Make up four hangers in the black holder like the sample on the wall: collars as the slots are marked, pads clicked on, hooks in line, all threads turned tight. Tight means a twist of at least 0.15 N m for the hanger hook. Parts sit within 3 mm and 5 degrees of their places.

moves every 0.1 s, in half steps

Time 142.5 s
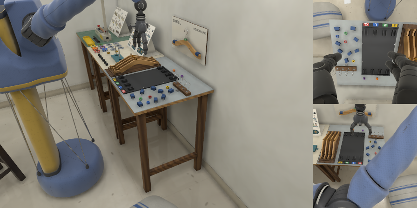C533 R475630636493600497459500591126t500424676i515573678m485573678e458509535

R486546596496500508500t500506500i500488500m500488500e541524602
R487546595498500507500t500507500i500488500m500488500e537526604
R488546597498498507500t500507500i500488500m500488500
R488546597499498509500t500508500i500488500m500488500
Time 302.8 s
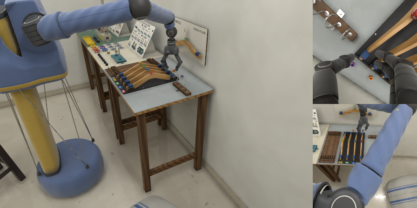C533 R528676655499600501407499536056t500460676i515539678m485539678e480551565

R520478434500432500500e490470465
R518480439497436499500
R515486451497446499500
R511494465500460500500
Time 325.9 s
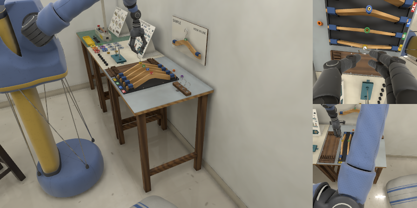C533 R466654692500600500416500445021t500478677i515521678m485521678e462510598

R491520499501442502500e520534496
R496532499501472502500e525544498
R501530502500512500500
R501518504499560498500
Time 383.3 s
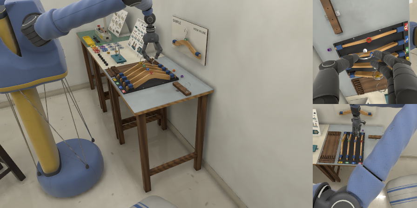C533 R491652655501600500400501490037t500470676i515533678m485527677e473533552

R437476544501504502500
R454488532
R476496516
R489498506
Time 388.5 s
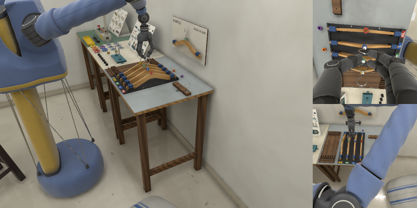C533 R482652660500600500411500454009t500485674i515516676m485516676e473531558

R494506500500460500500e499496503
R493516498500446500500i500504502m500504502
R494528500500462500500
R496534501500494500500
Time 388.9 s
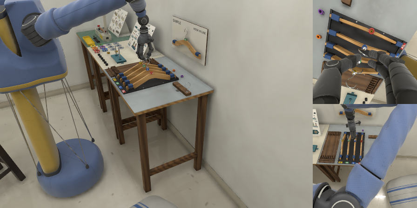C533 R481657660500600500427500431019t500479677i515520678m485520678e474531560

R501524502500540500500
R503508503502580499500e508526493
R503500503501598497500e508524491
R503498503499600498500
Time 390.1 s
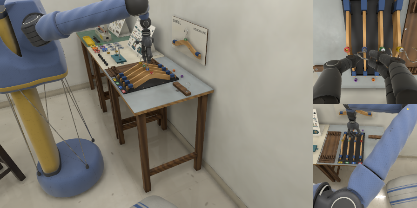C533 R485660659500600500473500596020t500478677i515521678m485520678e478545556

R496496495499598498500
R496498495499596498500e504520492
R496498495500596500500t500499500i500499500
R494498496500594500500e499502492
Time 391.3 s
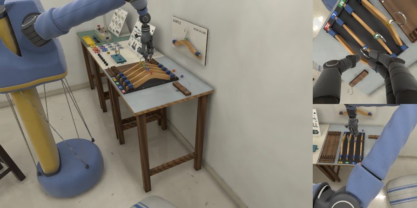C533 R484652657500600500535500594020t500477677i515520678m485520678e473530556

R500498506499408503500e496484512
R498498507500408500500e501498508
R494496508500412500500
R494498506500408500500
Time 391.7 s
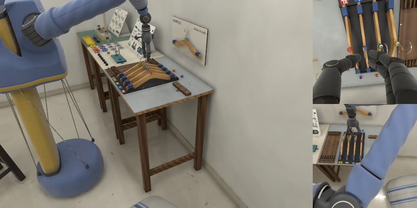C533 R485653659500600500468500595020t500477677i515520678m485520678e472528558

R494496506500404500500
R494498506500402500500e494480513
R492496507500400500500e491476516
R491496505500400500500e492480513
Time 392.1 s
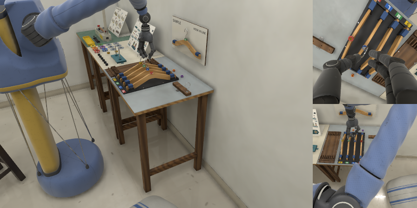C533 R484653660500600500413500549020t500477677i515520678m485520678e470523561

R491498503500400500500e491480511
R492496501500400500500e491478511
R490496501500400500500e491478509
R489498499500400500500e491480509
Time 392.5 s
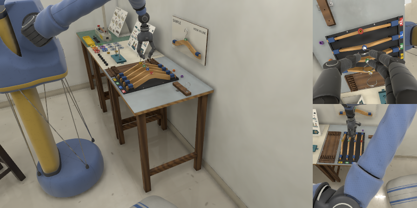C533 R482653660500600500403500477020t500477677i515520678m485520678e468517564

R491498499500402500500e494486506
R491506497500414500500e503504501
R491516499500432500500
R494528500500460500500
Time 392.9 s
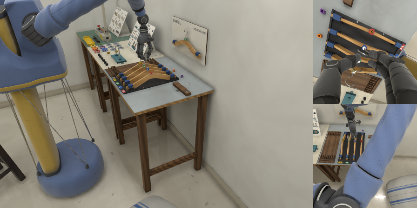C533 R481655660500600500432500427020t500477677i515520678m485520678e467516565

R496532501500492500500
R501524502500538500500
R503510503500578500500e515532493
R503502503500598500500e514532491
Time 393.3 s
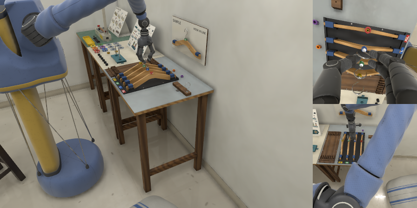C533 R482660660500600500410500456020t500477677i515520678m485520678e470521565

R503498503499598498500t500501500
R505498503499598498500e513532489
R505498503499598498500
R504496501499598498500e511528488
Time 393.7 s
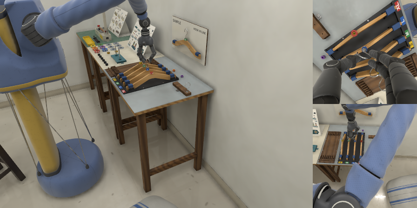C533 R483660660500600500404500527020t500478677i515520678m485520678e472527563

R504498499500600500500
R501498497502600499500i500501500e508528487
R501498496499600498500
R499496496499598498500
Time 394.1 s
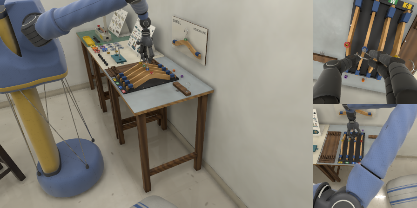C533 R484660659500600500447500585020t500478677i515521678m485520678e474532560

R499498496500598500500e508528487
R498498494500600500500i500499500
R497498492500598500500e506524487
R496498493499598498500e506524487
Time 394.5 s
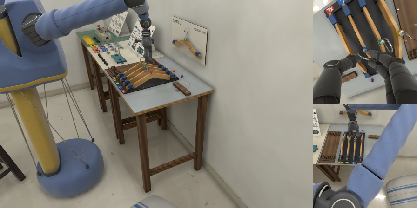C533 R485660658500600500518500598019t500479677i515521678m485520678e475537557

R494498496499598498500e506524487
R492498496500598500500
R492498496500596500500e506524485
R495494497499558498500t500499500e497490499
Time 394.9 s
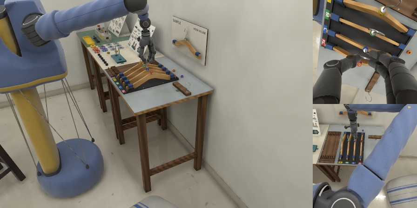C533 R484660657500600500576500564019t500479677i515520678m485520678e476542554

R498486501499494498500e489458510
R500470506500450500500e486454509
R499456504500444500500e487464500
R501460502500458500500e491474497
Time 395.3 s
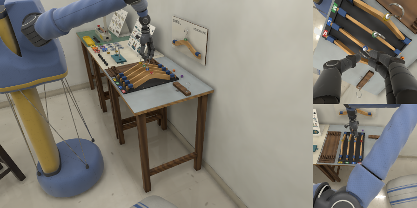C533 R484654657501600500554500584020t500478677i515520678m485520678e474533556

hold
hold
R499498503
R497496503500500500500
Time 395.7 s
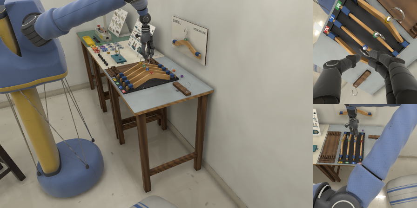C533 R485653657500600500550500587020t500478677i515520678m485520678e473531556

R497496503500478500500
R497498505500440500500
R498498507500414500500e496484512
R498498507498402501500
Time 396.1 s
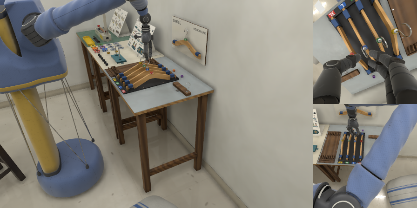C533 R485653658500600500506500600020t500478677i515520678m485520678e472529557

R496496508498400501500e492478515
R494498506500400500500
R494498506500400500500e492478513
R494496506500400500500e491476518
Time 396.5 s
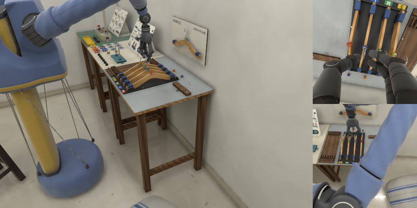C533 R484653659500600500436500577020t500478677i515520678m485520678e470523561

R494496506500402500500e492478513
R492498503501402502500e491480511
R491498503501400502500
R490498501500400500500
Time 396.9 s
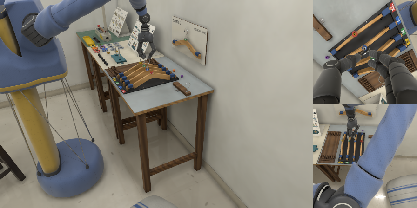C533 R483653660500600500401499514020t500478677i515520678m485520678e468518563

R490496501500400500500e489478512
R491496499500398500500e488476515
R491498499500402500500
R491506499500416500500e510520492
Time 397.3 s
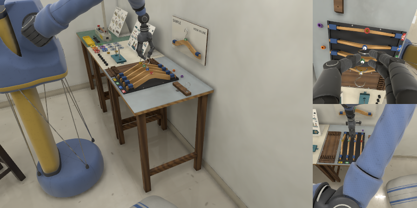C533 R481653660500600500417500444020t500478677i515520678m485520678e466512566

R491518499500430500500e529560480
R496530499500458500500e529562486
R498534501500494500500
R497522505500540500500
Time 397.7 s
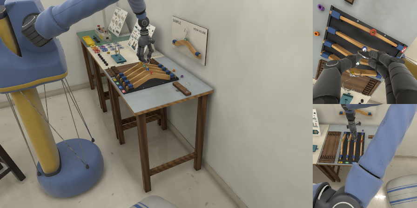C533 R481660659500600500429500429020t500478677i515520678m485520678e470522564

R500506506499578498500
R501500504499596498500e512530492
R503500503499598498500
R504500501500600500500e511528490
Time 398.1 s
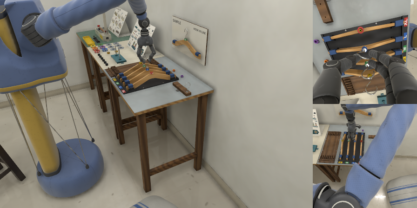C533 R482660660500600500400500491020t500477677i515520678m485520678e473528563

R504498501502600499500t500501500i500501500
R504496501501600497500
R504498499499598498500e508526493
R504498499500598500500
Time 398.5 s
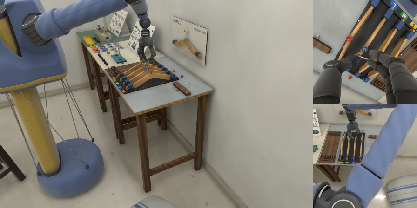C533 R484660660500600500420500561020t500478677i515521678m485520678e475533560

R501498497500594500500e503508495
R500498494500590500500i500500499
R499496496499590498500e504514492
R498498494500594500500
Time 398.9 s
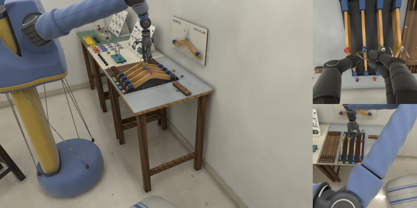C533 R485661659500600500476500597020t500478677i515521677m485520678e475536558

R498498494500596500500e506524487
R496498493500598500500i500500501
R494498496499598498500
R492498496499598498500e506524492
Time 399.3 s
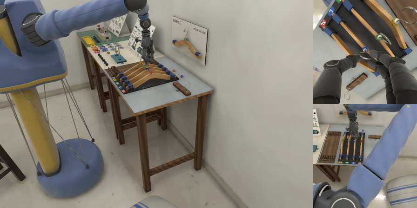C533 R484661657500600500548500588019t500479677i515521678m485520678e476541556

R492496496500596500500t500499500
R492494496500574500500e500504494
R497490499500514500500e490464508
R499478504500460500500e487450511
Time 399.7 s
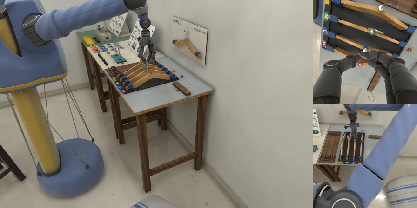C533 R484660657500600500572500569020t500478677i515521678m485520678e476539555

R500460506500442500500e487460506
R501456504500438500500e489468499
R501472504500426500500e491476505
R500490506500412500500e493480511
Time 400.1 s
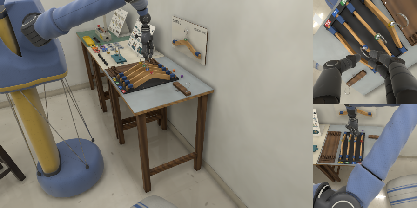C533 R484653657500600500529500596020t500478677i515521678m485520678e473530556

R499498509498408501500e496484514
R498496507498408501500e501498508
R496496508500410500500
R494498506501406502500
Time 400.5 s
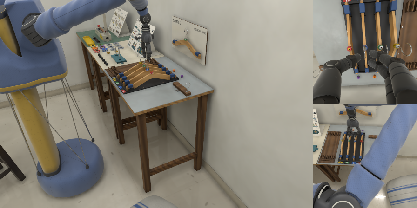C533 R485653659500600500462500592020t500478677i515521678m485520678e472528558

R494496506500402500500e494482513
R492498507500400500500e492478515
R491496505500402500500e492478513
R491496505500400500500e493480511
